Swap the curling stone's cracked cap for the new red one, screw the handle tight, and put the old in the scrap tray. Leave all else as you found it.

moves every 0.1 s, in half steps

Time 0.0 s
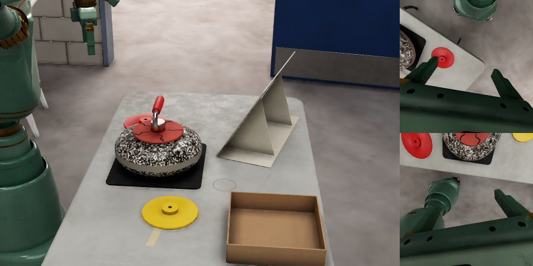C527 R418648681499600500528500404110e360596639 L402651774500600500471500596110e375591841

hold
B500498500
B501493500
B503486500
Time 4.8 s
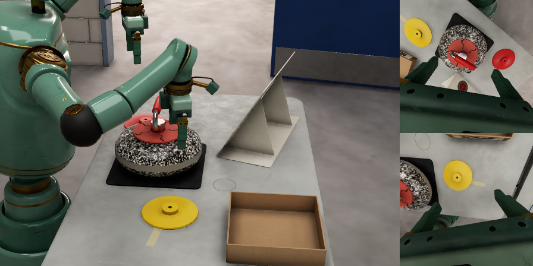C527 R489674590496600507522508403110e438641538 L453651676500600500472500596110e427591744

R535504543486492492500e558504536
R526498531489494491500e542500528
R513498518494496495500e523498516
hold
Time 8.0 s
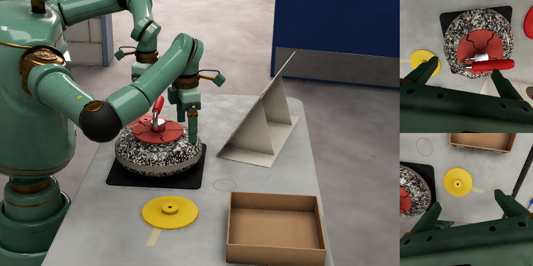C527 R494674595500600500526500404110e448641543 L463684669500600500538500593110e444621738

L541500484
L557510477e513526459
L561524475501500498500e513538454
L542548483
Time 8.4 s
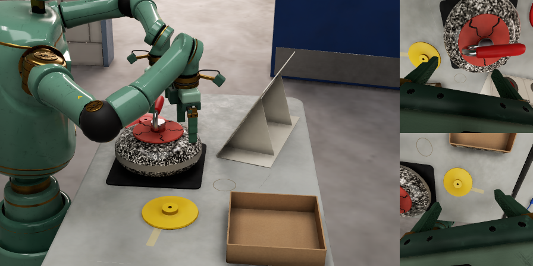C527 R494675595500600500526500404110e448641543 L474687665499600500538500593110e446626730

L518566497
R499498502 L495562522498506499500
L477544545498512499500
L451522558498518499500
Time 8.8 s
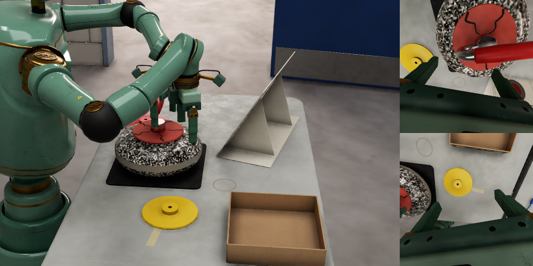C527 R494674595500600500527500404110e448641544 L474699669500600500542500591110e446634734

L429506556500524500500
L410500538502526501500
L399500517502528501500
L407500482502530501500
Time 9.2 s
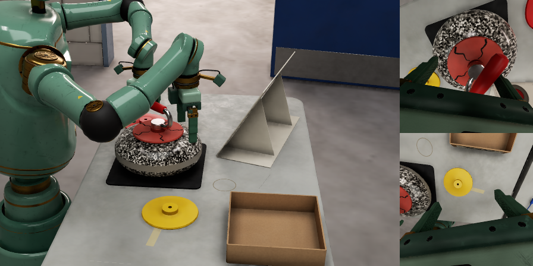C527 R494674595500600500526500404110e448641543 L457700677501600500558500581110e444633746

L427500454502530501500
L460498432502530501500e516508436
L496498428500528500500
L532498444500528500500
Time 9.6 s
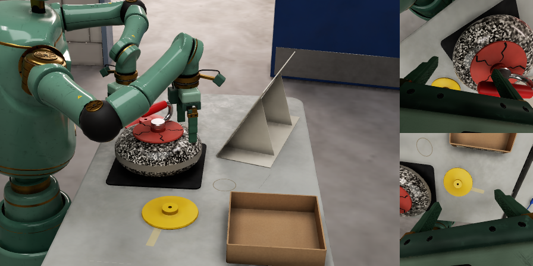C527 R494674595500600500526500404110e448641544 L448700664500600500574499567110e446634735

L561498469500530500500
L573498508499530502500
L570500544497530500500
L548500577498530499500
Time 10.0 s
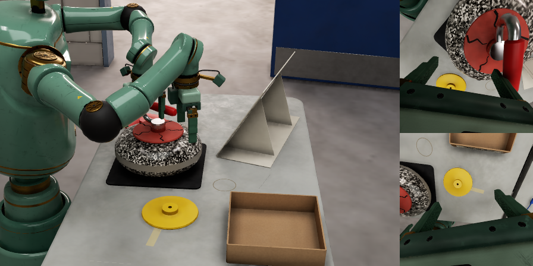C527 R494674595500600500526500404110e448641543 L462700665500600500588500548110e446638734

L518500596500528500500
L481500597500528500500e472516598
L448500587500528500500e469514590
L422500558500528500500e472506567
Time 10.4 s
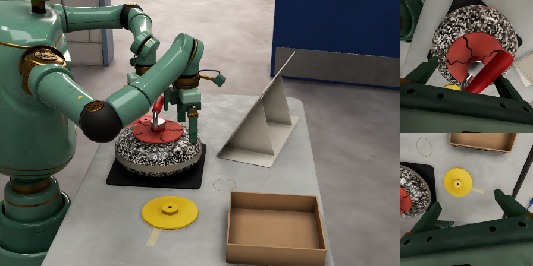C527 R494675595500600500526500404110e448641543 L461700682500600500595500530110e441641753

L410500525502528501500e484500536
L416500486502528501500
L438498456502528501500
L474498436502530501500
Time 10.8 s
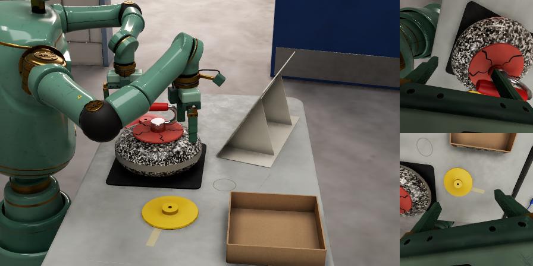C527 R494674596500600500527500404110e448641544 L444700683501600500600499507110e441641754

L510498433502530501500
L548500449499530502500
L574500475497530500500e506528474
L584500514498530499500e496530505
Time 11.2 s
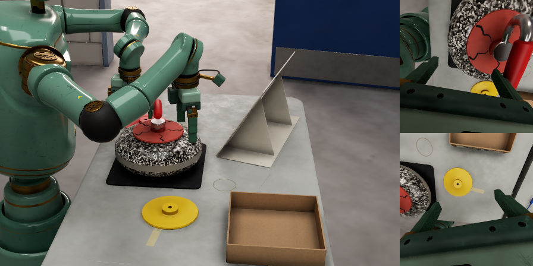C527 R494674595500600500527500404110e448641544 L452699672500600500599500484110e444644744

L582500548498530499500e488528531
L560500579500528500500e478524559
L531500599501528498500
L492500599501528498500
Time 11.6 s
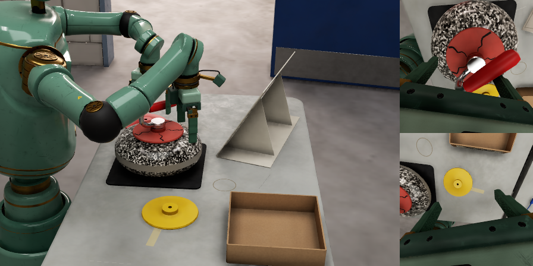C527 R494675595500600500526500404110e448641543 L464699687500600500593500462110e440649755

L458498584500528500500
L432498553500526500500
L422500517500528500500
L432500479502528501500
